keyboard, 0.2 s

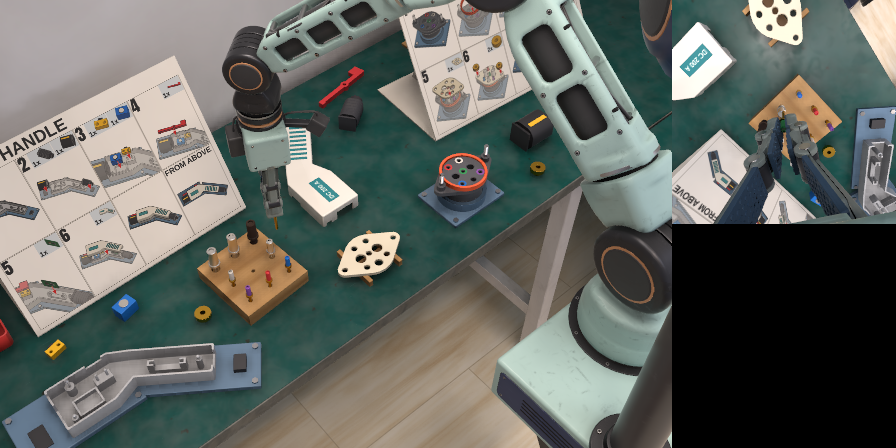R -141 945 849, -1 100 1, 25 1 -97, 7. Base. Camera 1116, -3 76 65, 100 4 0

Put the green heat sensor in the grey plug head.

> d42 r2 w22 x6
